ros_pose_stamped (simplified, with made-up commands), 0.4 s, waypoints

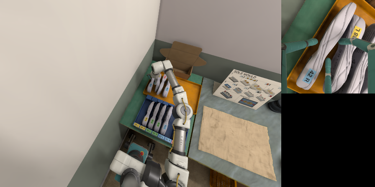R 795 133 77, 27 7 -96, 8 -100 -5, 57, tips 0 -35 199, 30 18 199, -30 17 199. Base. Camera 228 23 904, 40 18 -90, 41 -91 0
pose: {position: {x: 0.7950, y: 0.1328, z: 0.0773}, orientation: {x: -0.989, y: -0.034, z: -0.139, w: 0.032}}
gripper: {position: 0.0571}
thumb: {thumb_x: 0.0000, thumb_y: -0.0353, thumb_z: 0.1994}
index: {index_x: 0.0300, index_y: 0.0177, index_z: 0.1991}
middle: {middle_x: -0.0302, middle_y: 0.0172, middle_z: 0.1994}
base: {forward: 0.0000, left: 0.0000, turn_left: 0.000}

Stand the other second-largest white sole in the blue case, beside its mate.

pose: {position: {x: 0.7946, y: 0.1339, z: 0.0736}, orientation: {x: -0.989, y: -0.034, z: -0.139, w: 0.032}}
gripper: {position: 0.0460}
thumb: {thumb_x: 0.0000, thumb_y: -0.0273, thumb_z: 0.1994}
index: {index_x: 0.0230, index_y: 0.0137, index_z: 0.1991}
middle: {middle_x: -0.0232, middle_y: 0.0132, middle_z: 0.1994}
base: {forward: 0.0000, left: -0.0001, turn_left: 0.000}
